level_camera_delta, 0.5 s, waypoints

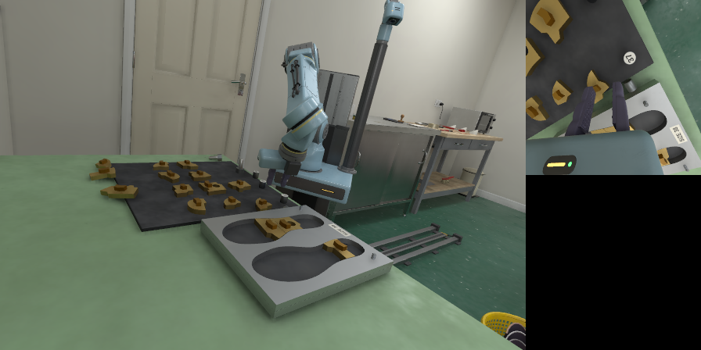R 94 252 752, -8 93 36, 98 0 21, 27. Camera 336, 5 31 95, 99 -17 0

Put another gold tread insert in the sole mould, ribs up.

R444500543518437510500
